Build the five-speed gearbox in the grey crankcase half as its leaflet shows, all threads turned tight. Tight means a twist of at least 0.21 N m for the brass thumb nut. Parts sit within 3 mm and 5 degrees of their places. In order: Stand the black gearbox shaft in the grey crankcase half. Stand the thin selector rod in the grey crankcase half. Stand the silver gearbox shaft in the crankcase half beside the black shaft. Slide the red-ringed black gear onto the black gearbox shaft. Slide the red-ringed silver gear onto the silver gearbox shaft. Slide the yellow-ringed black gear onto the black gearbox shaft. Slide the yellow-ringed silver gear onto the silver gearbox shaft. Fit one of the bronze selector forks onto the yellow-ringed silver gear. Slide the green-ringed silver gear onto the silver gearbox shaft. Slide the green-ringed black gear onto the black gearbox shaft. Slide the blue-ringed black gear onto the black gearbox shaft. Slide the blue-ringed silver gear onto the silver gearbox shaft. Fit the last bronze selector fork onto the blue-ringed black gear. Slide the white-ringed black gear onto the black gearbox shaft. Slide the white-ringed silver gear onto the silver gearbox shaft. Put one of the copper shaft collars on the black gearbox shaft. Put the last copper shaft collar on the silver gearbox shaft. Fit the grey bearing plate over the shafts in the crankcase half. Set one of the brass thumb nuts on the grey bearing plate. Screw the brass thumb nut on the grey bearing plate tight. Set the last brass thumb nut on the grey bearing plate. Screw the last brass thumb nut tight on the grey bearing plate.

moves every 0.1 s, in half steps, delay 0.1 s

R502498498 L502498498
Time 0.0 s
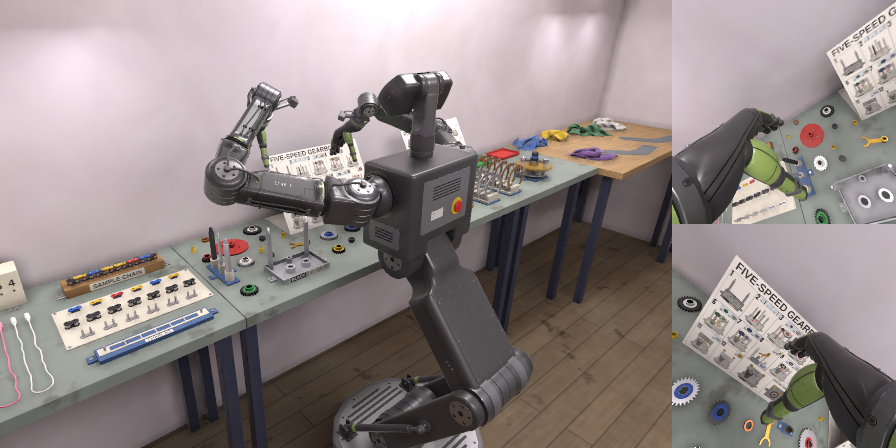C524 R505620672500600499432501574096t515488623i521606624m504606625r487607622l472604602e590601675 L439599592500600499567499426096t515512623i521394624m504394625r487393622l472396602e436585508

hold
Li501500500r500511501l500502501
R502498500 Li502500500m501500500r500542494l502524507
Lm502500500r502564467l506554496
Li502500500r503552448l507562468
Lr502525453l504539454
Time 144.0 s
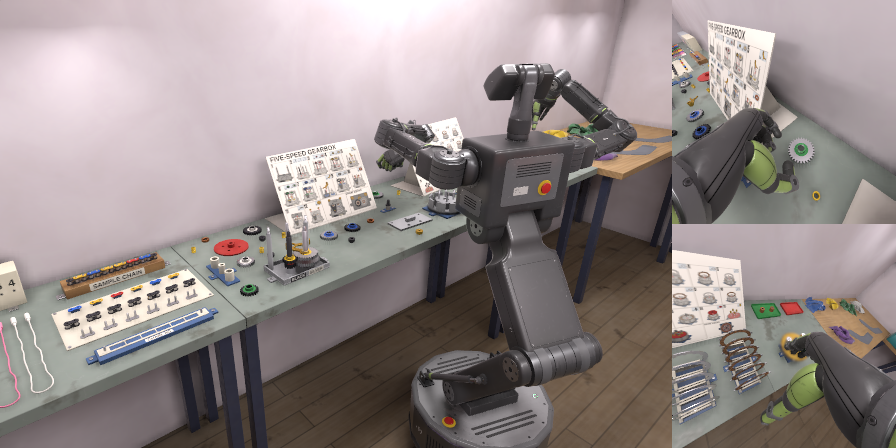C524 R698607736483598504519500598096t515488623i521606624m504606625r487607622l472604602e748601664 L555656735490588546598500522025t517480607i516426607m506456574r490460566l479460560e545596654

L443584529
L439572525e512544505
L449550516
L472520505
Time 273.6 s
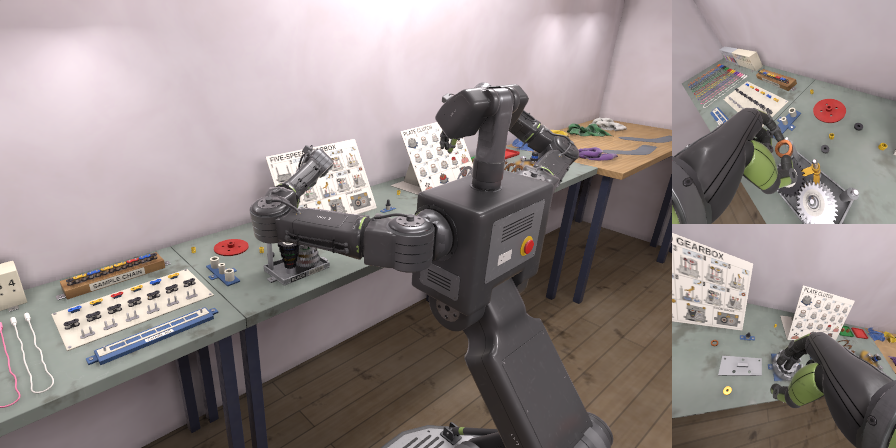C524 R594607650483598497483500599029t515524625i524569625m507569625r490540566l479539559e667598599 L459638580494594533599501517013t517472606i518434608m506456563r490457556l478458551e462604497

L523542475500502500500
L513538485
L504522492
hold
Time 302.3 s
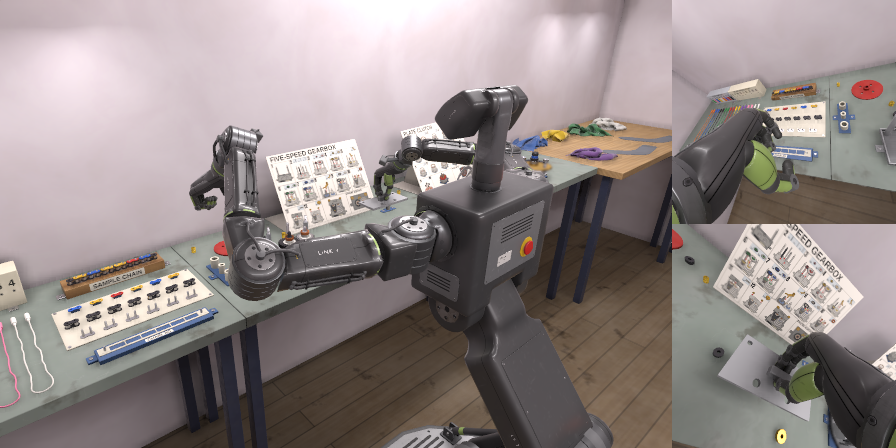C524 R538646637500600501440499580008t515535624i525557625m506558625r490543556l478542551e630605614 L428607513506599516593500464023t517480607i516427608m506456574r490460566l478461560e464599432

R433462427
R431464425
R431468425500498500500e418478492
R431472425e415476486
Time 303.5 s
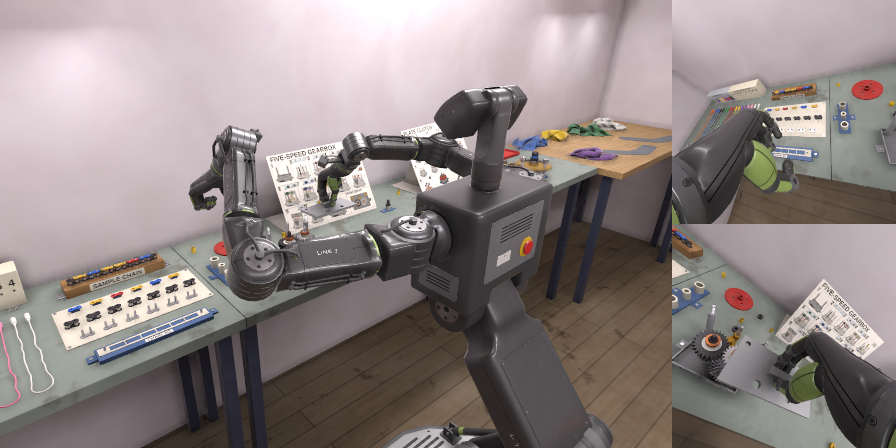C524 R493633589499600501438499578008t515535624i525557625m507558625r490543556l478542551e577595601 L428607513506599516593500464023t517480607i516427608m506456574r490460566l478461560e464599432

R439514433500498502500t505529487e437494443
R454520446500496502500e450490450
R468520461e466494463
R485512483500498502500
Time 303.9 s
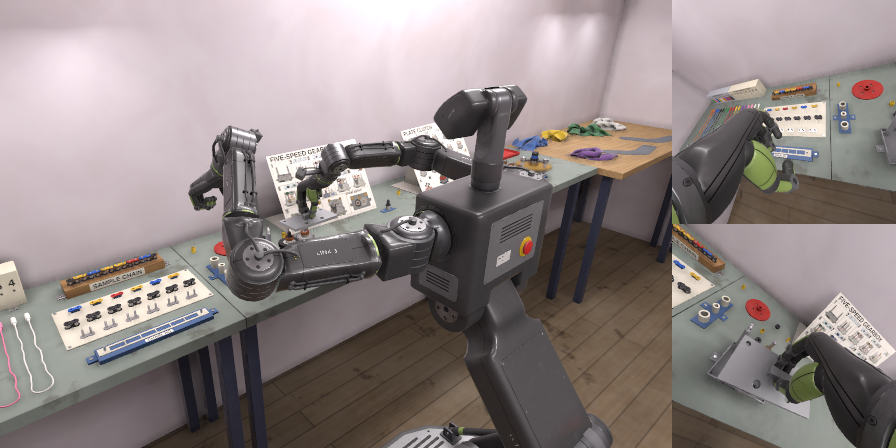C524 R478636574498600502436498577008t515535624i525557625m507558625r490543556l478542551e563594589 L428607513506599516593500464023t517480607i516427608m506456574r490460566l478461560e464599432

hold
R504496500
hold
hold
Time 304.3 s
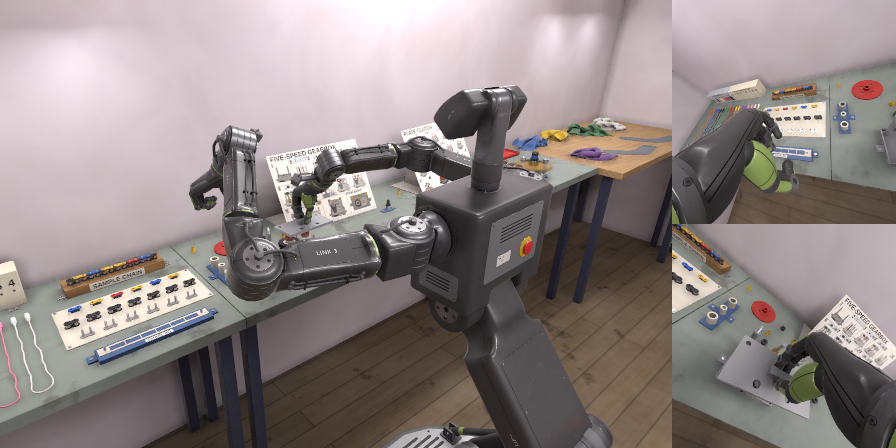C524 R475639571498600502435497576008t515535624i525557625m507558625r490543556l478542551e562594587 L428607513506599516593500464023t517480607i516427608m506456574r490460566l478461560e464599432

hold
hold
hold
R506496502
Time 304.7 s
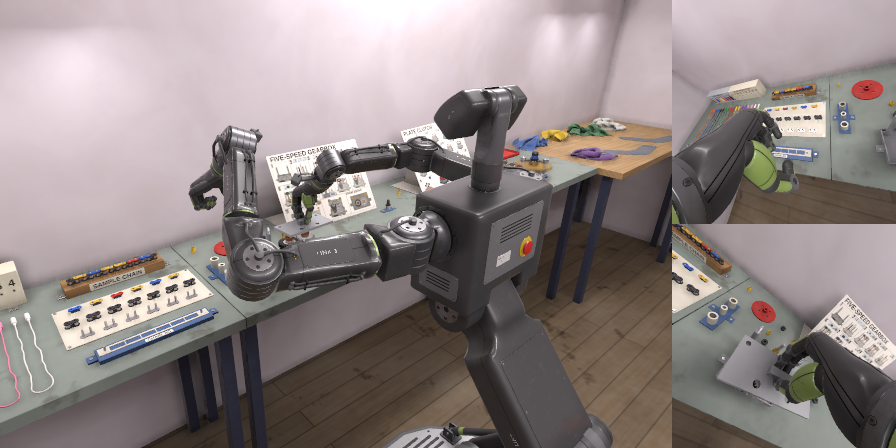C524 R475639570498600502435497576008t515535624i525557625m507558625r490543556l478542551e561594587 L428607513506599516593500464023t517480607i516427608m506456574r490460566l478461560e464599432

hold
hold
Rt505529487i495484493m499486492
hold
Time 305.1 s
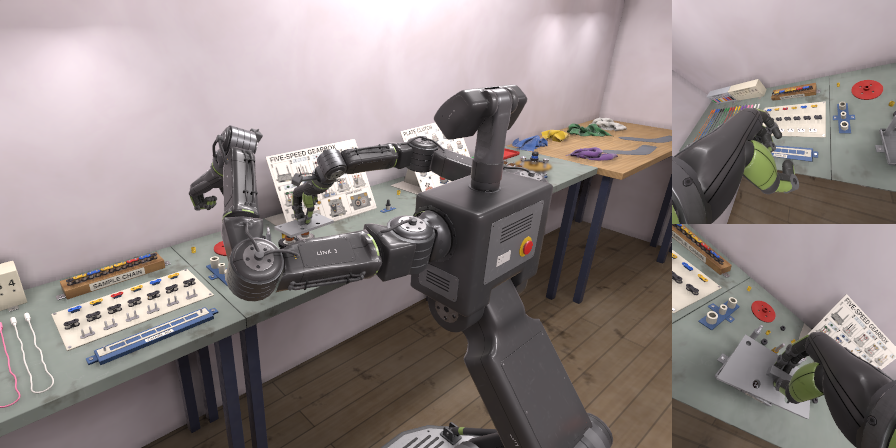C524 R475639571498600502435497576008t515535624i525557625m507558625r490543556l478542551e562594587 L428607513506599516593500464023t517480607i516427608m506456574r490460566l478461560e464599432

R500494504
R489496519502502500500
R474498537502504500500m497487494
R464502548502506498500
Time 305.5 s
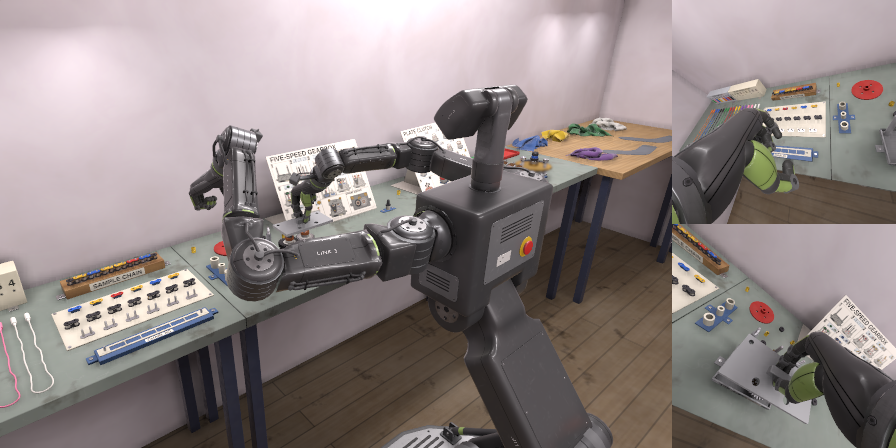C524 R473639573498600502436497577008t516535624i522558625m508557624r490543556l478542551e561594587 L428607513506599516593500464023t517480607i516427608m506456574r490460566l478461560e464599432

R462506550502508498500
R470512541504508498500
R479516529504508498500
R493516514504506500500
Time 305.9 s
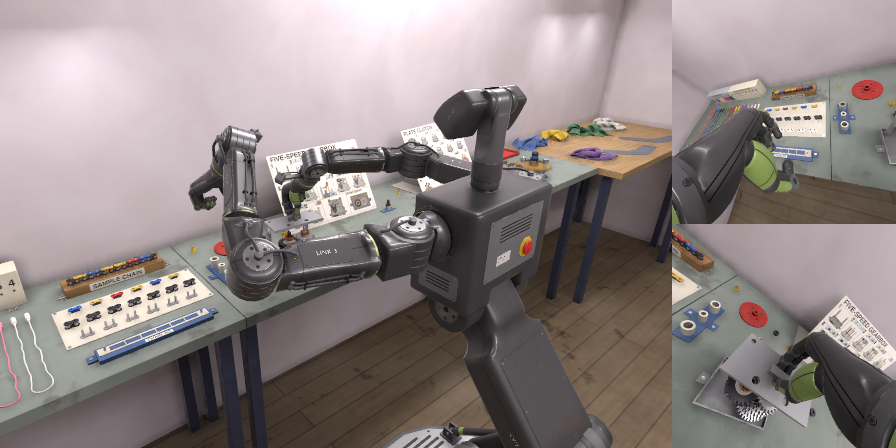C524 R465642583501600504440497580008t516535624i522558625m505557625r490543556l478542551e556596581 L428607513506599516593500464023t517480607i516427608m506456574r490460566l478461560e464599432

R500516504
hold
hold
hold
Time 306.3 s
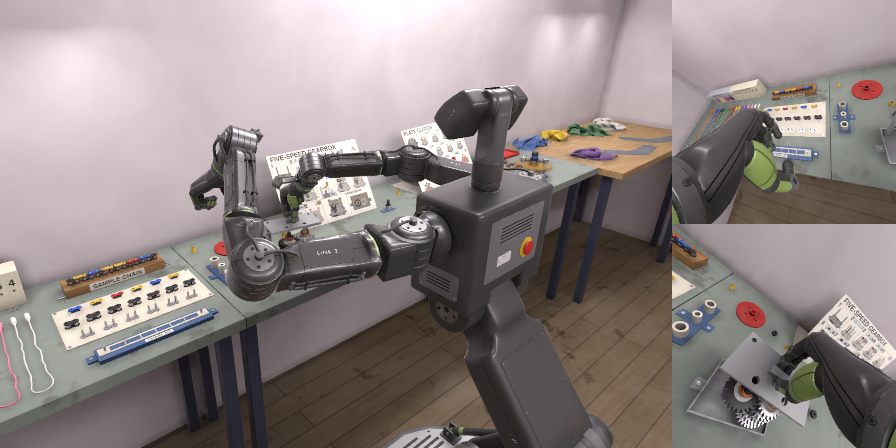C524 R464644584500600506442495581008t516534624i522558625m505557625r490543556l478542551e555598579 L429607513506599516593500464023t517480607i516427608m506456574r490460566l478461560e464599432

R504504500t503530486i499484493m500489494
hold
Rt502529487
hold
